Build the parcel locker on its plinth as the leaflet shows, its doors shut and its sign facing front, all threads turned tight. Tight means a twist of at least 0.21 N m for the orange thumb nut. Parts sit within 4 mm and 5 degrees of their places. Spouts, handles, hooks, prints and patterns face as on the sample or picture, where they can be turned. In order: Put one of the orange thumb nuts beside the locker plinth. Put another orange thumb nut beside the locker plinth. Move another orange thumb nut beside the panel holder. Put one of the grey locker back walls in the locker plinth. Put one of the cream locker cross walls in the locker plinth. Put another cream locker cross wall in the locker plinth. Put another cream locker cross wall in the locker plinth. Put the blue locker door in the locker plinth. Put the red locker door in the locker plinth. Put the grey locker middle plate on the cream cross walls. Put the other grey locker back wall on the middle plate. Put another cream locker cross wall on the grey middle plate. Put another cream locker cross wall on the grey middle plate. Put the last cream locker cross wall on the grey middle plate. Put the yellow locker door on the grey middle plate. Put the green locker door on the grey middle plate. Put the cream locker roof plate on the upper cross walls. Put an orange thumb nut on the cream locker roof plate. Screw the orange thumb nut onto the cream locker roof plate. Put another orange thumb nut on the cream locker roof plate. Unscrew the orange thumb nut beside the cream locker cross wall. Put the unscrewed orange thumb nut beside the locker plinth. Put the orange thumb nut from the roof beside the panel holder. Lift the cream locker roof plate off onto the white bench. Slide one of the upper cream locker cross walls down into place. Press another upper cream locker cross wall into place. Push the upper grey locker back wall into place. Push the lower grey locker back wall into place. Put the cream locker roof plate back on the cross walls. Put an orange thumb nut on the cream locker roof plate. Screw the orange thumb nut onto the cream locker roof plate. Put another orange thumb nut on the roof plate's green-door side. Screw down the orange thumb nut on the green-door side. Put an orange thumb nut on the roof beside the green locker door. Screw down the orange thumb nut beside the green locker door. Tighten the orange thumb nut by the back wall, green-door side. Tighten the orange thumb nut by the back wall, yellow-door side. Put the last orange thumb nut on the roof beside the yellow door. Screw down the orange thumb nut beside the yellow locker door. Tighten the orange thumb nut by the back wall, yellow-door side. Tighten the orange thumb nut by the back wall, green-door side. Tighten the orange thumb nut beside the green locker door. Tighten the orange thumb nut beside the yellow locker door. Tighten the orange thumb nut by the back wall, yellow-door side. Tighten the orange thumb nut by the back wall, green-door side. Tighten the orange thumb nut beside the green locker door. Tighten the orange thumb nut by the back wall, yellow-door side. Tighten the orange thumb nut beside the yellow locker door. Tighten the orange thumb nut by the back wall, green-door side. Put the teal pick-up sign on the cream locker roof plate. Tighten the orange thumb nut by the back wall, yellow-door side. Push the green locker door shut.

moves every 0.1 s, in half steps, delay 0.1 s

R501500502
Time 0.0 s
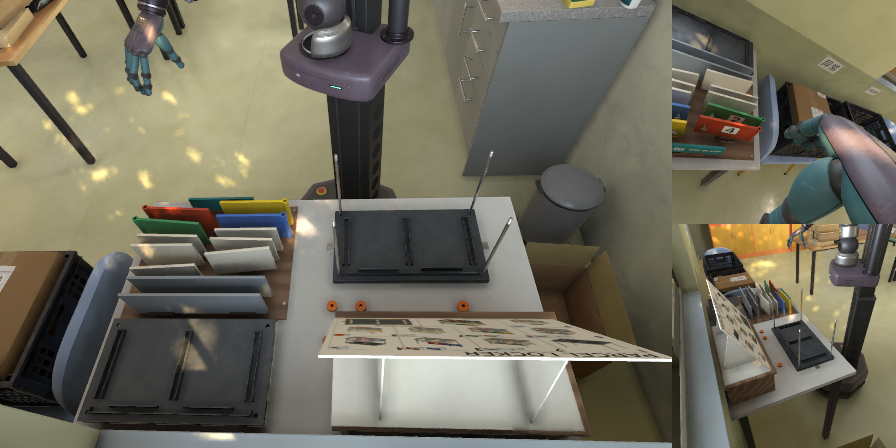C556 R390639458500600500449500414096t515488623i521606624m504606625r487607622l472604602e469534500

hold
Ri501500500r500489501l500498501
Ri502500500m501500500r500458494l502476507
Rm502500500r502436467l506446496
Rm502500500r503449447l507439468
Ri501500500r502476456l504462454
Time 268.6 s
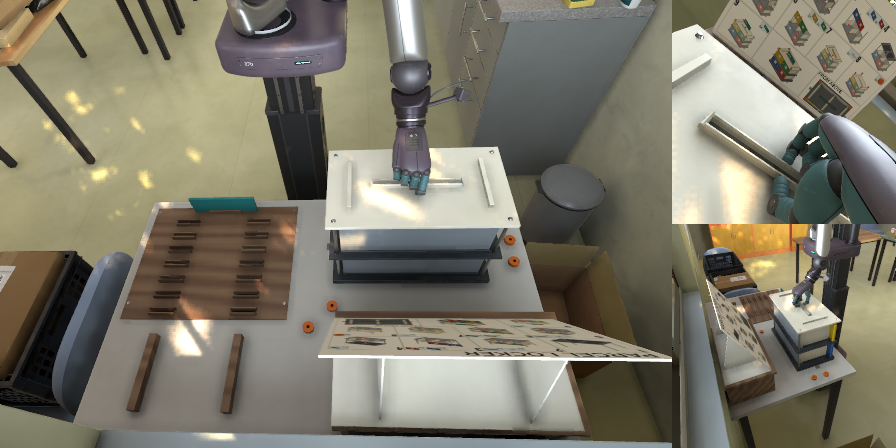C556 R537670389501600500500500400006t518532607i518560609m506545563r490542556l478542551e515533429

R496518500
R498514502
R498508502
hold
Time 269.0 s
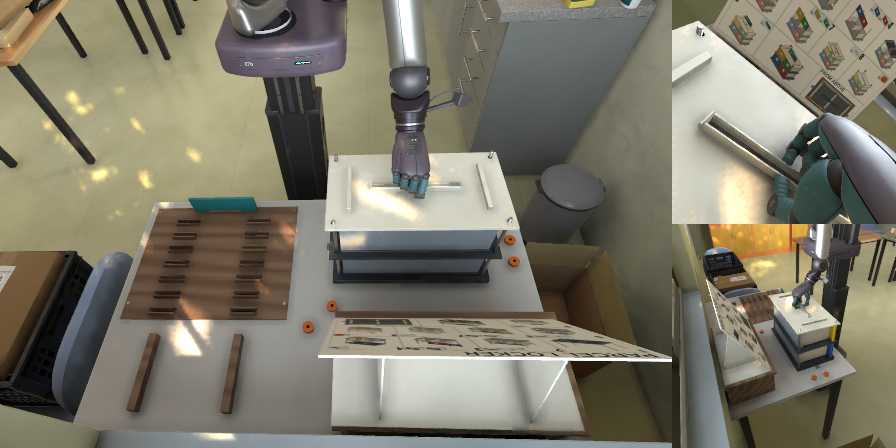C556 R537673389501600499500499400006t518532607i518560609m506545563r490542556l478542551e517536428

hold
hold
R498500502t500511495i503487493
Rt500500501i500499500
Rt500498500i499502500
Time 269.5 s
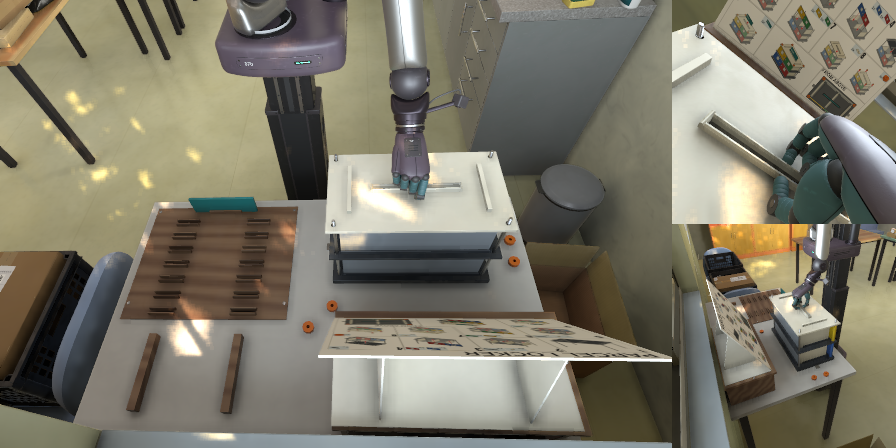C556 R537673388502600499500499400006t519532607i520560609m506545563r490542556l478542551e517536428

Rt499496500i498505500
Rt499493499i498509499m500499503r500499502l500499501
Ri499508499m500499506r500497503l501497503
Rt500498499i499506499r500498506l500498505
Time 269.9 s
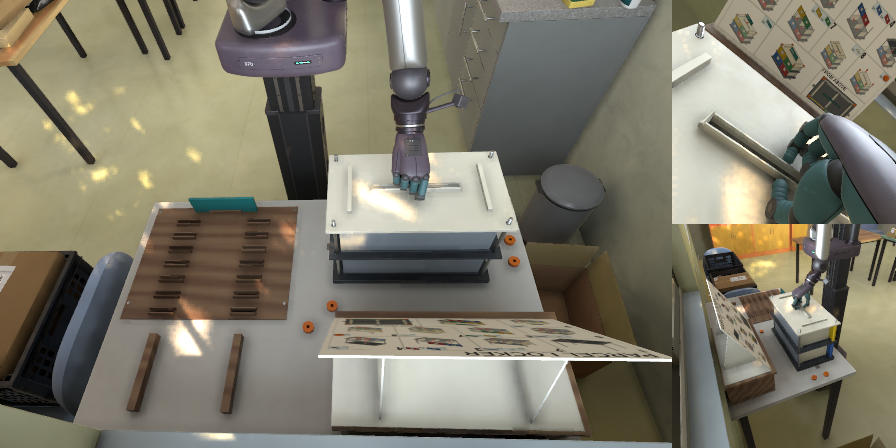C556 R537673388502600500500500400015t517526607i517566608m506545564r490542557l478541551e517536428

Rt500501500i500501500m500500506r500499504
R498490502t500502500i500498500m500500505r500500503l500500502
R498470502m500499505r500500502l501500502
R498448502r500500502
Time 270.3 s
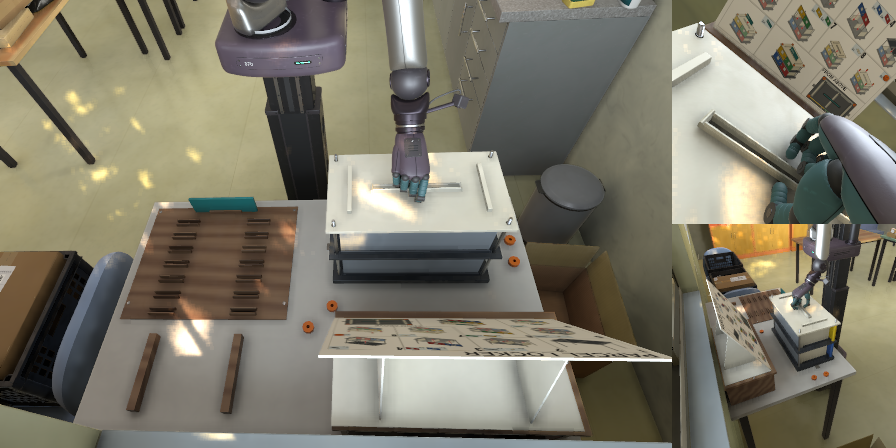C556 R537673388501600500500500400016t517526607i517568608m506544572r490540562l478539556e516535428

R498428502r500500502
R498426502r500500502l500500502
R498434502r500500502e464452532
R498454502l500500502
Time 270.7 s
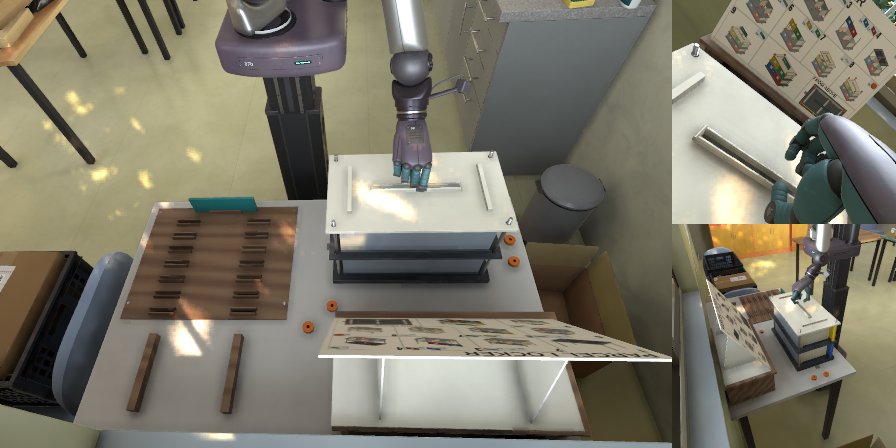C556 R537662388502600499500499400014t517526607i517568608m506543574r490540564l479539558e510525433

R498474502r500500501
hold
hold
hold
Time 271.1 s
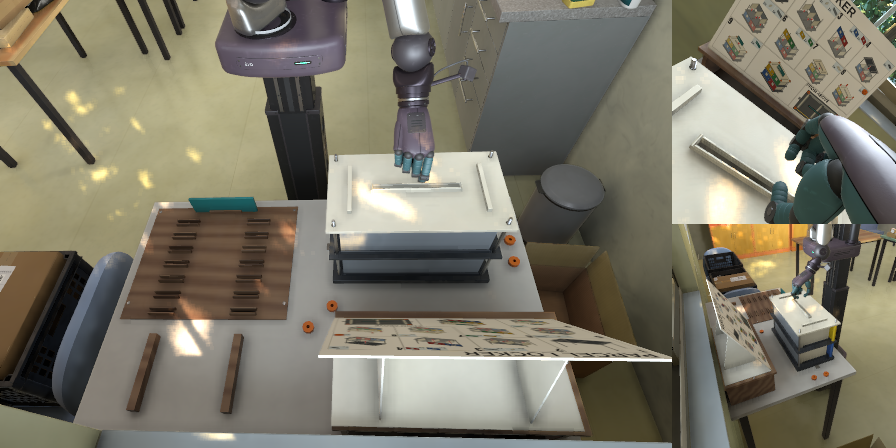C556 R537657389501600500500500400014t517526607i517568608m506543574r490540566l479539559e508523435

hold
Rt500498504i500504506m500500505
Rt500488513i500515515m499505522
Rt500474517i504529516m498527543
Rt501470512i506531509m499552544
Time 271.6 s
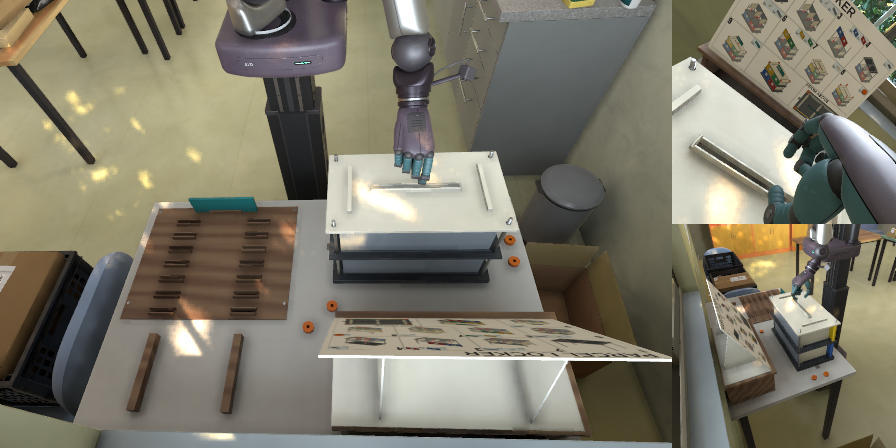C556 R537657388502600500500500400037t518515619i517584623m505548598r490540566l479539559e508523435

Rt500473504i505519503m501556528
Rt498485499i504506500m502535508
Rt497493499i502503499m502518500
hold
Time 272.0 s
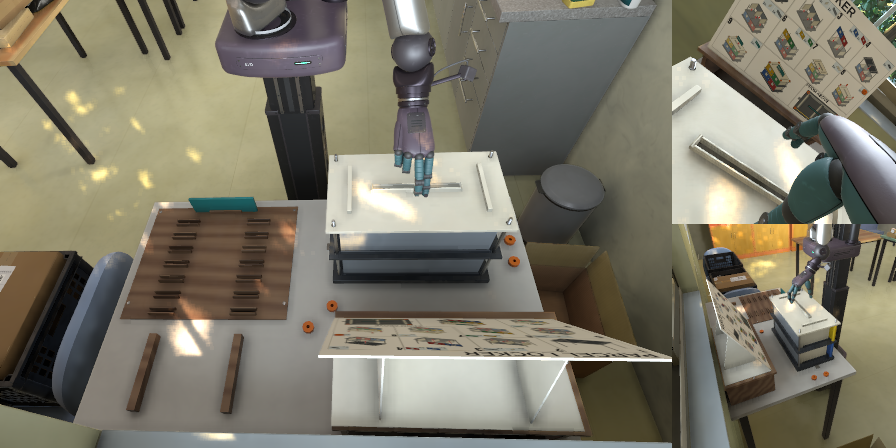C556 R537657388501600500500500400096t516488623i523601626m506602625r490540566l479539559e508523435

Rm500504500
hold
B500505500
B501513500
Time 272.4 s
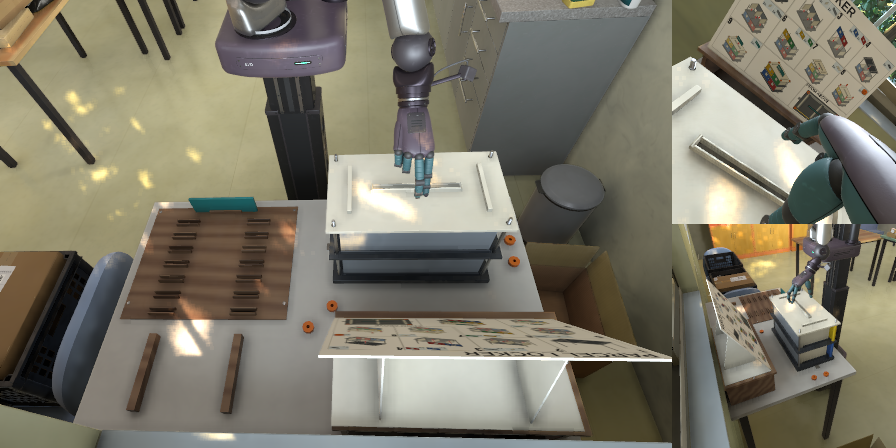C556 R537657388502600500500500400096t515488623i523602626m506606625r490540566l479539559e508523435

B502523500
B504532500
B504540501
B505547501
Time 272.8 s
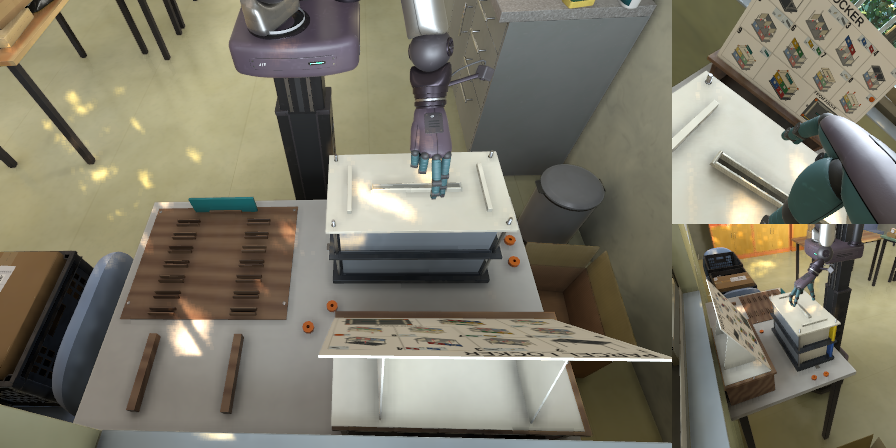C556 R549657387502600500500500400096t515488623i523602626m506606625r490540566l479539559e521523433

B505552501
B506557500
B506560500
B506561500
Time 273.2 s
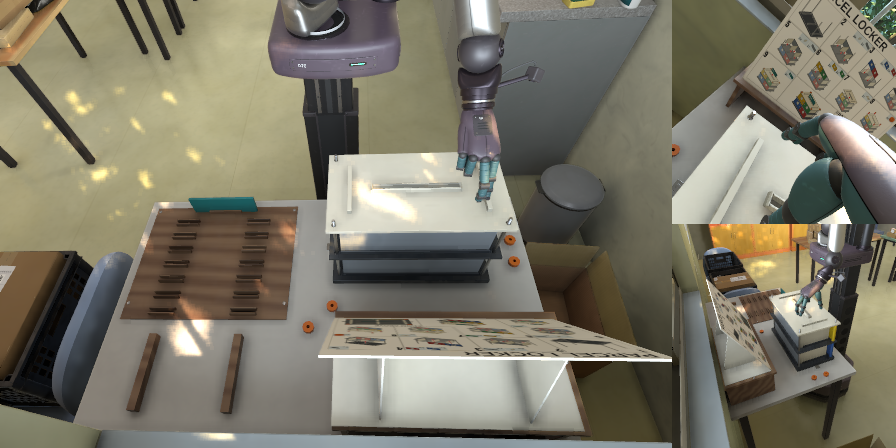C556 R573657384502600500500500400096t515488623i523602626m506606625r490540566l479539559e544523430

B506561501
B506560501
B506557501
B506552500
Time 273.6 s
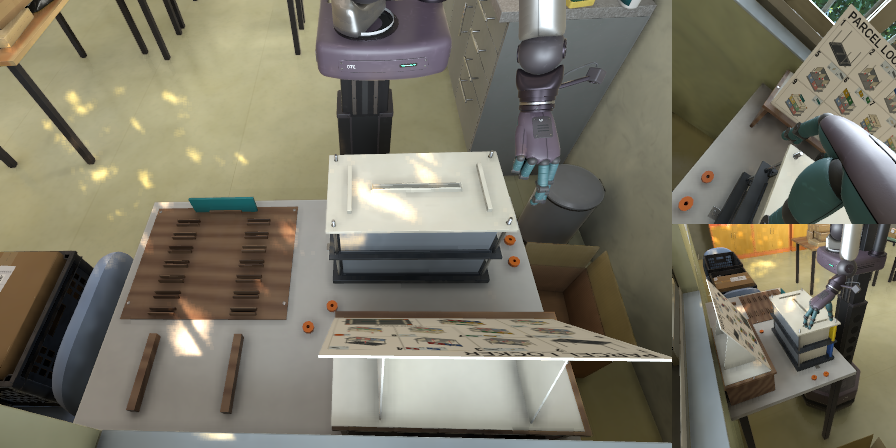C556 R599657380501600500500500400096t515488623i523602626m506606625r490540566l479539559e569523426

B505546500
B504539500
B503531501
B502522500
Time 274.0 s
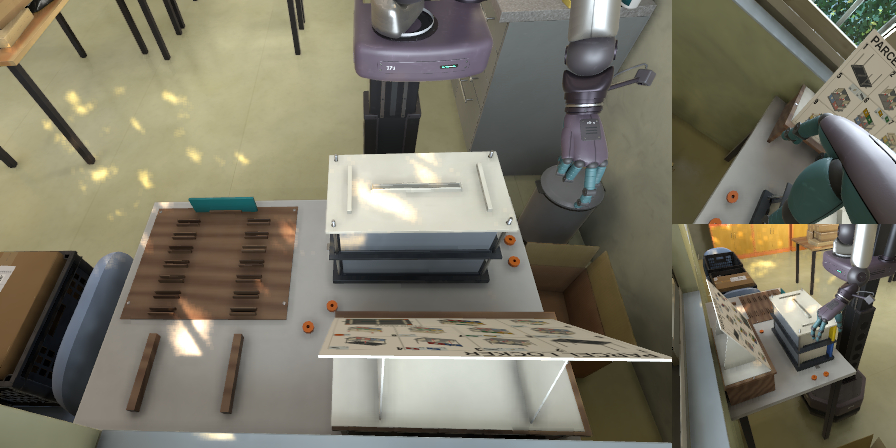C556 R614657378501600500500500400096t515488623i523602626m506606625r490540566l479539559e583523424

R496498502 B501512500
hold
hold
hold
